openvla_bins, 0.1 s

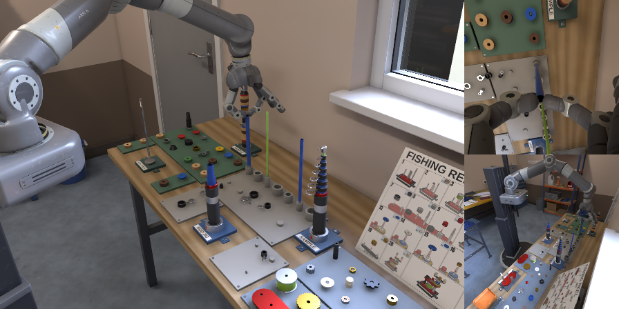R 51 -130 1413, 12 87 49, 92 -28 28, 5, tips 0 -16 158, 30 109 169, 0 12 161, -30 111 168. Base. Camera 763, -4 -89 -46

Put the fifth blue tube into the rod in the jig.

127 120 124 128 128 128 0 128 128 128 128 127 129 128 128 128 128 126 129 128 128 128
